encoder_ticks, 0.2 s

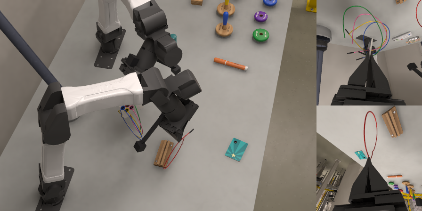R joints 32 14 82 62 91 -33, 406 -121 154, 32 17 -93, -86 45 -22, 0. L joints 44 10 86 70 45 -95, 266 -22 181, -37 -63 -68, 65 -70 29, 2. Camera 544 -771 1278, -16 55 -82, 97 23 -4
2406,2206,2986,2756,3088,1671,0,2545,2160,3030,2846,2556,973,2

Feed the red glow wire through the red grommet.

2414,2153,3020,2772,3057,1521,0,2545,2160,3030,2846,2556,973,0
